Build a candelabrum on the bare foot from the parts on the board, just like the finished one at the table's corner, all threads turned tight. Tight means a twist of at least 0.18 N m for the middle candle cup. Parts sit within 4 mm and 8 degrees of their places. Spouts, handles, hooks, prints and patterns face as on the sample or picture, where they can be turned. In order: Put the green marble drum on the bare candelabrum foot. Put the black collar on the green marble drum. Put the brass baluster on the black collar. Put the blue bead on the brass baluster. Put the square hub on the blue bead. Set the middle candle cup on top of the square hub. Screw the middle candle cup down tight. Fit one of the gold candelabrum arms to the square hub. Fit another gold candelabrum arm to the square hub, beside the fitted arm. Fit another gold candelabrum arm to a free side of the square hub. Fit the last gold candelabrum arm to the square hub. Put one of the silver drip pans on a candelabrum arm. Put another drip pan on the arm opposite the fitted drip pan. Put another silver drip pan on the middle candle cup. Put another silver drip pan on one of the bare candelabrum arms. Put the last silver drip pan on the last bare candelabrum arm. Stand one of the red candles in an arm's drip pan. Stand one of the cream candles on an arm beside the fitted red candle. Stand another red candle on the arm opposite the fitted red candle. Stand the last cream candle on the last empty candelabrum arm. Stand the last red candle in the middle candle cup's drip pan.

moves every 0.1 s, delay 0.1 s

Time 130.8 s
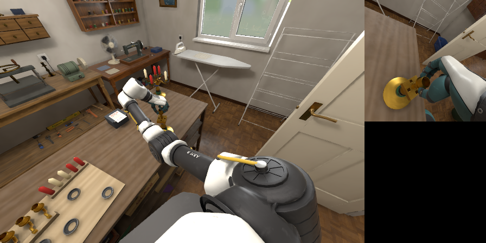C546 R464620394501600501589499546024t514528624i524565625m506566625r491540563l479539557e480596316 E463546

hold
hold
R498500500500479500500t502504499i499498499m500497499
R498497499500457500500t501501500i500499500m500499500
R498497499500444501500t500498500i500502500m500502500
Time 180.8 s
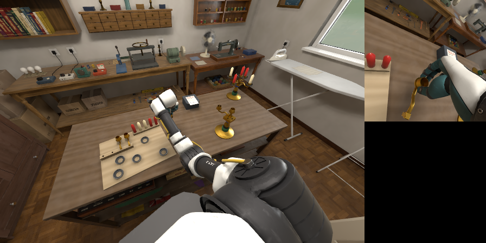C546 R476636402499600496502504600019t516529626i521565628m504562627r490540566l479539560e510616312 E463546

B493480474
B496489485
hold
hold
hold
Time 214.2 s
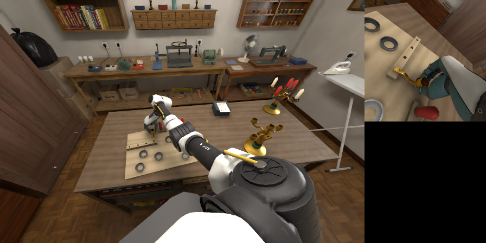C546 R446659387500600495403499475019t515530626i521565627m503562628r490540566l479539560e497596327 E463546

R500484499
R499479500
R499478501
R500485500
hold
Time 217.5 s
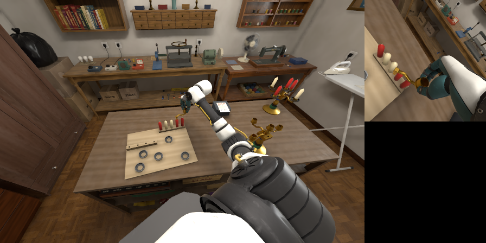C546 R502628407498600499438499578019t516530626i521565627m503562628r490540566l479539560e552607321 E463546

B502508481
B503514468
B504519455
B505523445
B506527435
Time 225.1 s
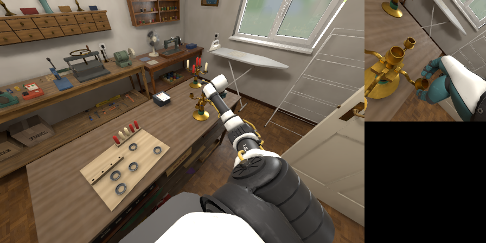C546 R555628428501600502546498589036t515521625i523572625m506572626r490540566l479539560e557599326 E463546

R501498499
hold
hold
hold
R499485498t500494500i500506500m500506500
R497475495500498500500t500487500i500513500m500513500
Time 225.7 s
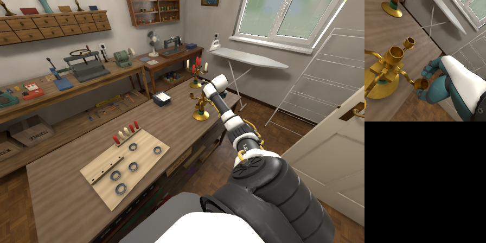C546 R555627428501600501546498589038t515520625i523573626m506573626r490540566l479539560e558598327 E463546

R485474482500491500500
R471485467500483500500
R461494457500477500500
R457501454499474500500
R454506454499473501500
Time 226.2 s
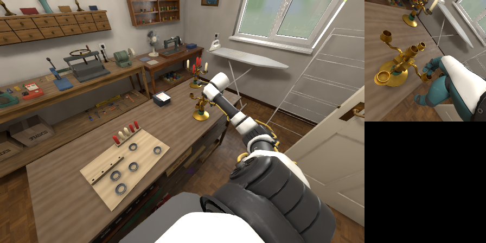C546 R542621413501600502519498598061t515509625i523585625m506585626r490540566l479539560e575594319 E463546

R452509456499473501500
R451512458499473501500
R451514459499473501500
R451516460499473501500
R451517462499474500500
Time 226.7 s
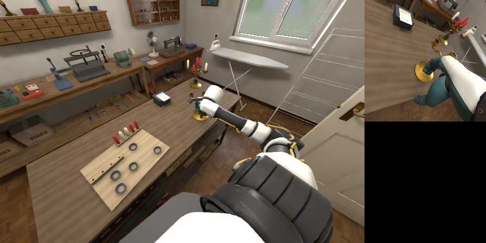C546 R519627392500600502473498596061t515509625i523585625m506585626r490540566l479539560e582594312 E463546

R450519464499474500500
R449520465499474500500
R450521466499475500500
R450521467500475500500
R449522468500475500500
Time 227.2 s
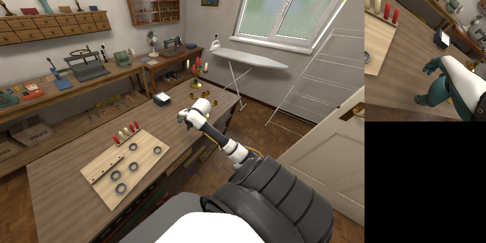C546 R494638375500600500435499576061t515509625i523585625m506585626r490540566l479539560e559619301 E463546

R449523470500475500500
R449523471500475500500
R449524472500475500500
R450524473500476500500
R453522476500478500500
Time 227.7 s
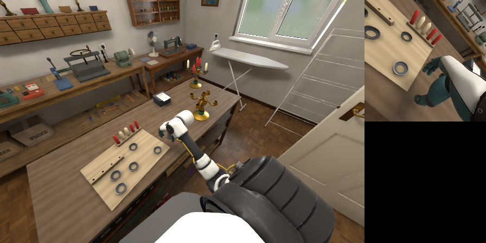C546 R470650361500600500409500542061t515509625i523585625m506585626r490540566l479539560e530631290 E463546

R461517480500482500500
R472512486500487500500
R485506492500492500500
R494501496
hold
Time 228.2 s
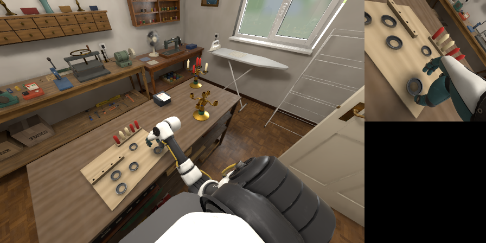C546 R457656355500600500403500522061t515509625i523585625m506585626r490540566l479539560e517631286 E463546

R500498499
hold
hold
hold
R500499500
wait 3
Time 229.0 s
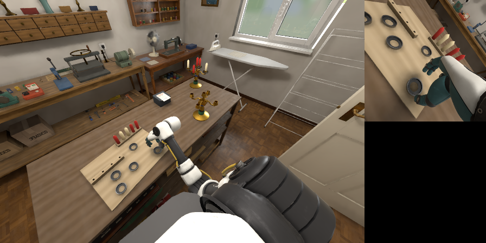C546 R457656356500600500403500523061t515509625i523585625m506585626r490540566l479539560e517631286 E463546

R500512499
R500525499
R500530499
R500523499501501500500
R500513499
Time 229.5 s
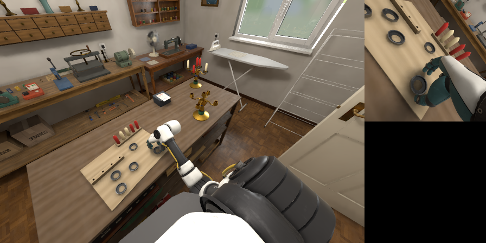C546 R457665356500600500403500523061t515509625i523585625m506585626r490540566l479539560e518632284 E463546

hold
hold
Rt500506500i500494500m500495500
Ri500490500
Rt500506500i500495500
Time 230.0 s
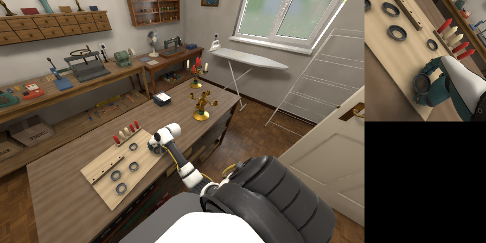C546 R458667356500600501403500523055t515511625i523580626m506582625r490540566l479539560e518632284 E463546

Ri500495500m500495500
Rt500504500m500495500
Rt500504500i500499500m500495500
Rt500509499i500496499m500497499r500500499l500500499
Rt501526495i499487498m500490497r500500497l500500497
Rt503541487i498479495m499482494
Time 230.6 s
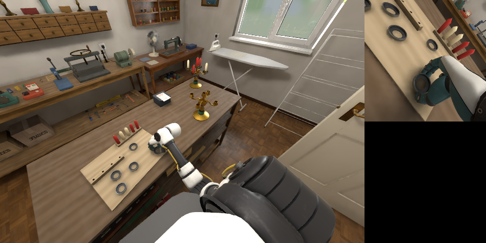C546 R458667356500600501403500523049t515513625i524577625m506577625r490540566l479539559e518632284 E463546

Rt504544485i498478494m499481493r500500497l501500497
Rt504541486i498477494m499479493r500500497l501501498
Rt504536489i498479495m500481494r500500497l501501498
Rt503530493i498483497m500485496r500500497l500500498
Rt502523496i498487498m500488498r500500497l500500498
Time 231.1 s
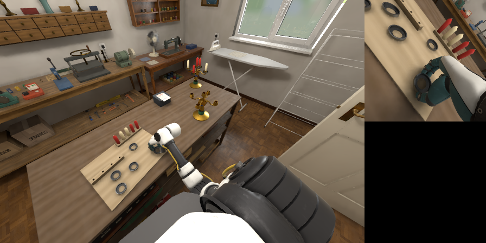C546 R458667356500600500403500524045t515516624i524576625m506576625r490540561l479540555e518632284 E463546

Rt501516497i498490498m500491498l500500498
Rt501512498i499492499m500493499r500501497l500501498
R500498499t501510499i499494499m500495499l500501498
R501487501t501512499i499493499
R504475504500501500500t502519497i499490499m500492498r499502500
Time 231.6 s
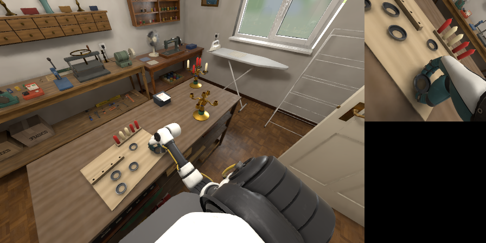C546 R458667356500600500403500523047t515514624i524576625m506576625r490541557l478541552e519632284 E463546

R513463515500503500500t503528494i499486497m500488496r499502500
R524461526500506500500t503529494i499485497m500487496
R532459534500507501500t502527494i498486497r500501499
R536460536500508501500t502526495m500488497l500501499
R538460535500508501500t502525495i498487498m500489497
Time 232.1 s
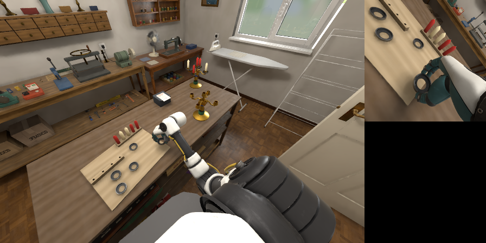C546 R468650367499600501405499531046t515515624i524575625m506576625r490543557l478541551e532627299 E463546

R538463535500509500500t502524496i499488498
R539464535500509500500t502523496m500490498
R540467535500509501500t502522496i499489498m500491498
R543468536500509501500t502520497
R545470536500510501500t502519497i498490498m500491498
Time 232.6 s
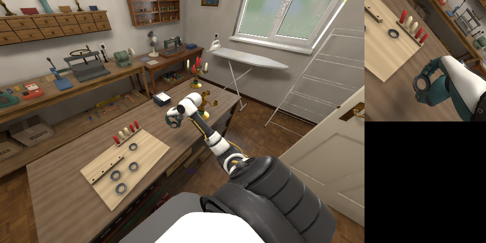C546 R488633385498600500411498545046t515515624i524575625m506576625r490543556l478542551e555612316 E463546

R546474535500510501500m500492498
R548477535501510501500
R550481534501510501500
R551483534501510500500
R553487533500511500500t501521496m500491497
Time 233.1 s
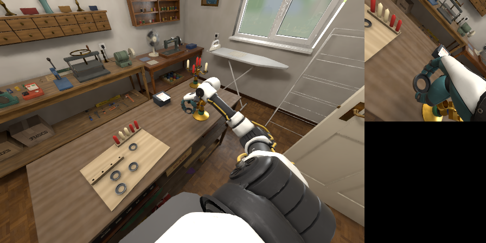C546 R512622403497600501420497560047t516514624i524575625m506576625r490543556l478542551e573592322 E463546

R553490532501511501500
R555495531501511501500
R555499530501510500500t502523496i499488498m500490498
R554502528500510500500t502525495i499487497m500489497
R552505525501509500500
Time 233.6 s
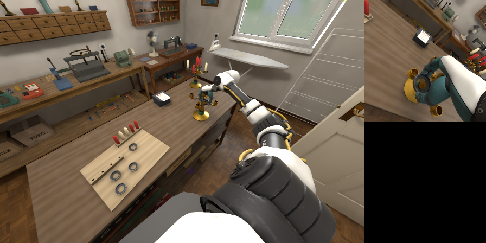C546 R539619419496600502432495573046t516515624i524575625m506576625r490543556l478542551e576583325 E463546

R543506519501508500500
R532506514501506500500t502524495i498488498
R516503506
R506500501500501499500
hold
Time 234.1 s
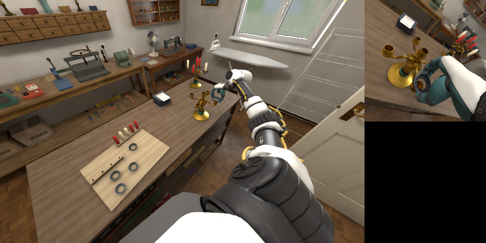C546 R556622427495600503440494580046t516515624i524576625m506576625r490543556l478542551e572582328 E463546

hold
hold
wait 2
R499497497
Rt501523496m500490498
hold
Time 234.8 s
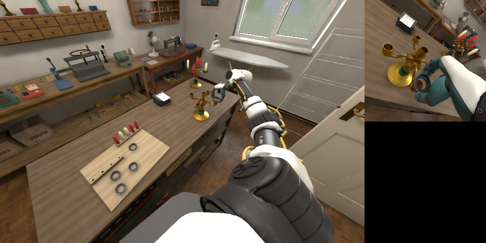C546 R556622427496600503440495580046t516515624i524576625m506576625r490543556l478542551e573582328 E463546

hold
R499502497500500501500t501522496
R499506497500500502500t501521496i499488498
R499509497
R499509498i498489498m500491497
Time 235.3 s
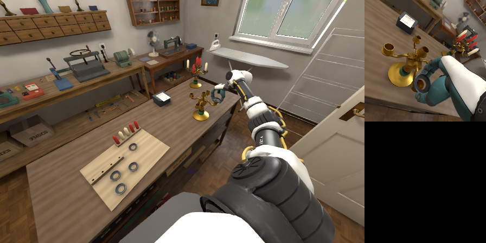C546 R556624427494600503440494580046t515515624i524576625m507576625r490543556l478542551e573583327 E463546

R498511498
R498512498t502520497
R499508498t502521496m500490498
Rt502523496i499488498
Rt502524496i499487498m500489498
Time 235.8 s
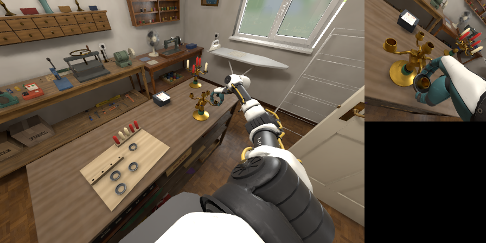C546 R555630427494600503440494580046t515515624i523576625m507576625r490543556l478542551e571585327 E463546

Rm500489497
Rt502523496
Rt501512499i499494499m500495499
R499498498t500501500i500501500m500500501
Rt500498500i500502500m500502500
Rt500497500i500504500m500504500
Rt500495500i500506500m500506500r500499502l500499501
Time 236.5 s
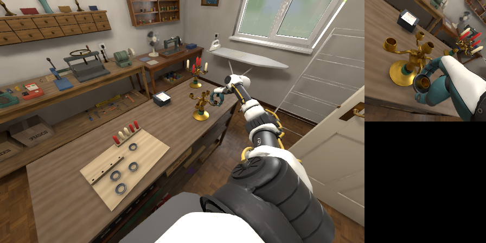C546 R555630427494600503440494580051t515512625i524578626m507578626r490543556l478542551e571585327 E463546

Rt500497500m500505500r500500504l501497503
Rt500499500r500499503l500499504
Rt500501500r500498506l500499503
Rr500498505l501499506
Rt500501500r500499505
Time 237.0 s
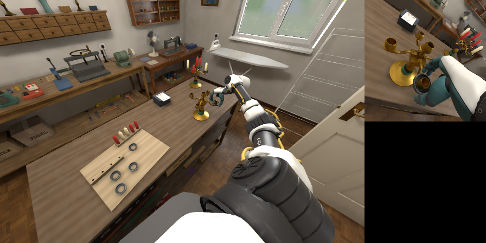C546 R555630427494600503440494580058t515510625i524583626m507583626r490540563l478539556e571585327 E463546

Rr500500502
Rr500500502l500500501
Rr500500501
R499496498t500498500i500502500m500502500
R500486497
R498474496500499500500t500499500
R484466492500493500500
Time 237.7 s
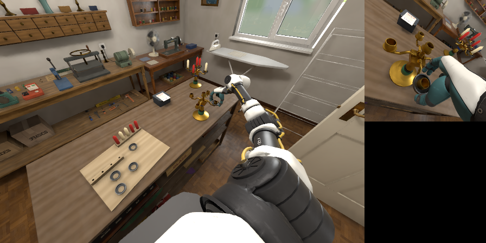C546 R555627427494600503440494580061t515509625i524584626m507585626r490540566l479539559e573583327 E463546

R467466488500485500500
R452475482500480499500
R445485478500477499500
R444499473499478499500
R446509471499481500500
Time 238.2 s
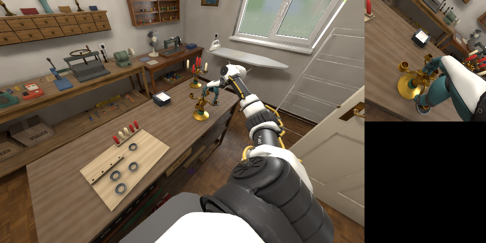C546 R536615420495600501420495560061t515509625i524585626m507585626r490540566l479539559e569585329 E463546

R450519467500484499500
R453524465500486500500
R457527463500488500500
R460529462500491500500
R464529462500493499500
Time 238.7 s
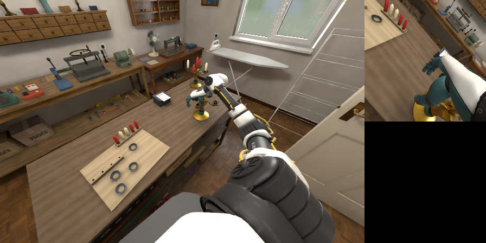C546 R513627404496600500407496537061t515509625i524585626m507585626r490540566l479539559e566596323 E463546

R468527463500495499500
R474521468500497500500
R482515476500498500500
R490507486
hold
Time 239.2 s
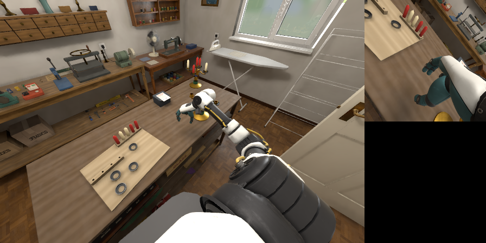C546 R500638389497600500405497531061t515509625i524585626m507585626r490540566l479539559e565606316 E463546

hold
hold
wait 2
R499499499
R499499500
hold
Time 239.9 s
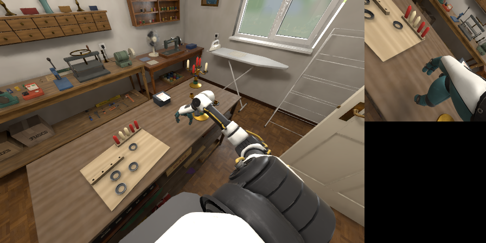C546 R499639388497600500405497531061t515509625i524585626m507585626r490540566l479539559e565606316 E463546

hold
hold
B499499504
B496495516
B492489534
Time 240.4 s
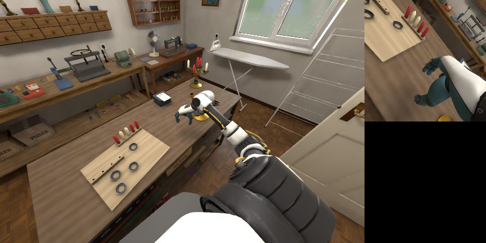C546 R500639389497600500405497531061t515509625i524585626m507585626r490540566l479539559e565606316 E463546

B488484550
B485480562
B484478568
B484478567
B486480562
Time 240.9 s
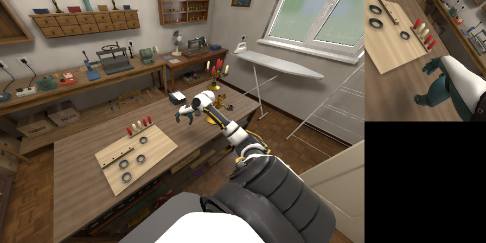C546 R499639389497600500405497531061t515509625i524585626m507585626r490540566l479539559e564606317 E463546

B489485550
B492490534
B496495516
hold
hold
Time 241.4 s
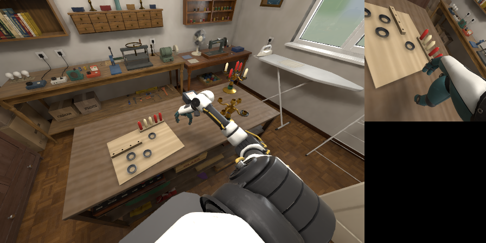C546 R499639388497600500405497531061t515509625i524585626m507585626r490540566l479539559e564606316 E463546

hold
hold
hold
R488502491500496500500
R474506482500492500500
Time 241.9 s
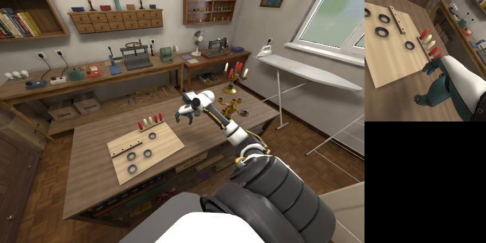C546 R498639388497600499405497530061t515509625i524585626m507585626r490540566l479539559e563607316 E463546

R461509473500488499500
R455511469500487499500
R451512467501486499500
R452513466501485499500
R452513467500485499500
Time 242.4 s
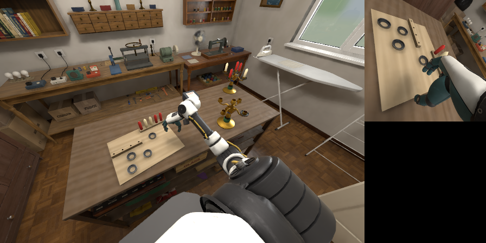C546 R477646374498600500400498507061t515509625i524585626m507585626r490540566l479539559e541620310 E463546

R453513466500485499500
R452513466500485500500
R452513466501485500500
R454512468501486499500
R457511470500487499500
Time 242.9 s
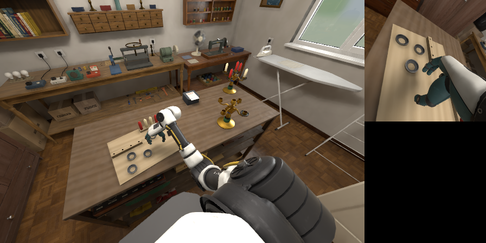C546 R454653357499600500402499482061t515509625i524585626m507585626r490540566l479539559e514626299 E463546

R465508476500489499500
R475506481500492500500
R487503490501496500500
hold
R499498499
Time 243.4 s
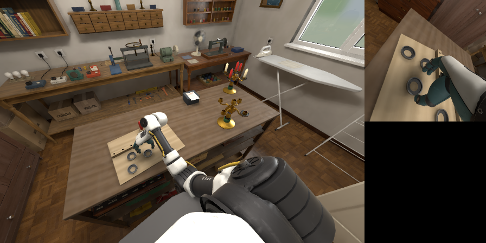C546 R443656350500600500405500470061t515509625i524585626m507585626r490540566l479539559e502625294 E463546

R500498499
hold
R500506499
R501518498
R501527498
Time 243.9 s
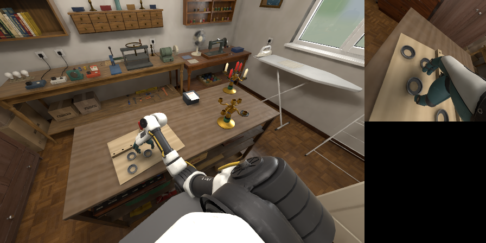C546 R443659350500600500405500470061t515509625i524585626m507585626r490540566l479539559e503625293 E463546

R501526499
R500518499
hold
hold
hold
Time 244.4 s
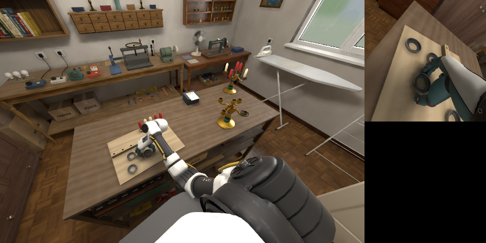C546 R443667350500600500405500470061t515509625i524585626m507585625r490540566l479539559e504626292 E463546

hold
Rm499500500
R500500498
hold
R500500499500500500500
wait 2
Rt500505500i500494500m501495500
Rt500510500i500490500
Ri500495500
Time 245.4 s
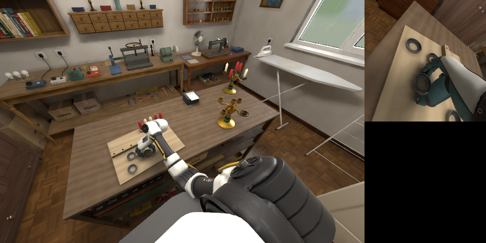C546 R443667350500600500405500470058t515510625i524582626m506583625r490540566l479539559e504626292 E463546

Rt500504500i499495500m500495500
Rt500504500m500495500
Rt500506499i499496499m500497499
Rt502524495i499488498m499490497r500500498l500501498
Rt504541488i498481496m499483495r500500497l501500497
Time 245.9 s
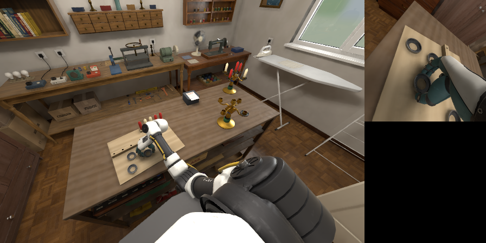C546 R443667350500600500405500470048t515514624i524577625m506577625r490540566l479539559e504626292 E463546

Rt504545485i498478495m499481494r500500497l501500497
Rt504543485i498477494m500479493r500500497l501501498
Rt503539487i498478495m500480494r500500497l501500498
Rt502533491i498482497m500484496r500500497l500500498
Rt501526494i498485497m500487497r500500497l500500498
Rt500519496i499489498m500490498l500500498
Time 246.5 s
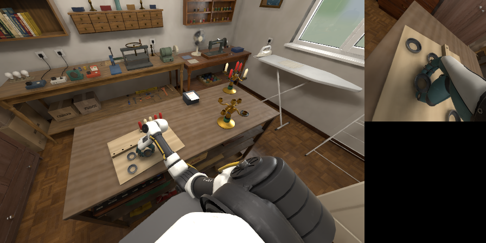C546 R443667350500600500404500470045t515517624i524576625m506577625r490540560l479539554e504626292 E463546

R500498499t500514498i499492499m500493499r500501497l500501498
R502488500500501500500t500510498i499494499m500494499l500501498
R506478504500503500500t501510499m500495499
R521474514501509500500t502515498i499492499m500493498r500501499l500501499
R536477524501516500500t502523496i499488498m500489497r499502499
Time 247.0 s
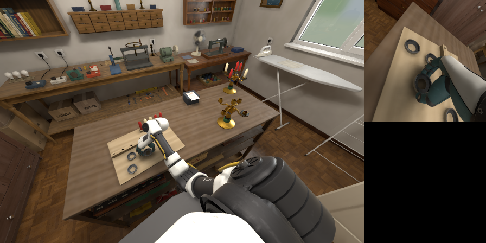C546 R445662351500600500404500473047t514515624i524576625m506577625r490541557l479541552e507626294 E463546

R547479531500520500500t503531493i498485497m500486496
R549477533500522500500i498485497
R548476533500522500500
R547476532500521499500t503528493
R546475533501521499500t502527494i499486498m499487497
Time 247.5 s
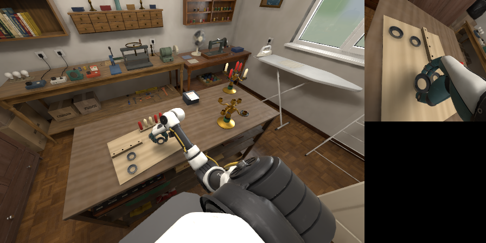C546 R467652367500600500400500508046t515516624i524576625m507577625r490543556l478541551e532625303 E463546

R547474533501522499500t502525495i499487498m499488497
R547474532501521499500t502523495i498488498m500489497
R547474532500521499500t502521496i498489498m500490498
R547474533500521500500t502518497i499490498m500491498
R547475533500522500500t502517497
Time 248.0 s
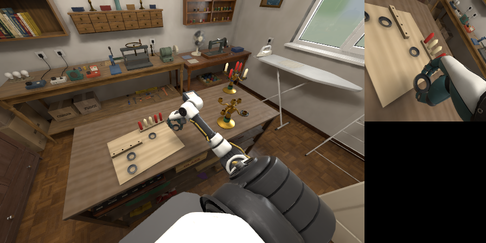C546 R491640384502600501410501543046t515516624i524576626m506577625r490543556l478541551e557613313 E463546

R548475533501522499500i499491498m500492498
R548476533500522499500
R548477533500522499500t501521497i498489499m500490498
R548478533500522499500t502524495i498487498m500488497
R548480534501522499500t502525495
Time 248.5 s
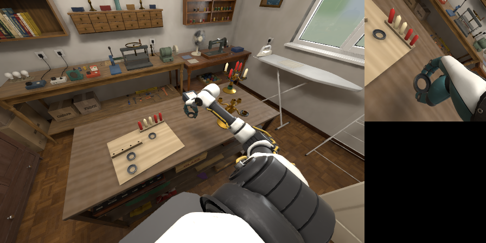C546 R515629401502600499432502574046t515515624i524576626m506577625r490543556l478541551e574595318 E463546

R549482534501522499500t502524495
R549485534500522499500t501523496i499488498
R550487535500523499500t501522496m500490497
R550490535500523499500i499489498
R550494535500523499500t502521496
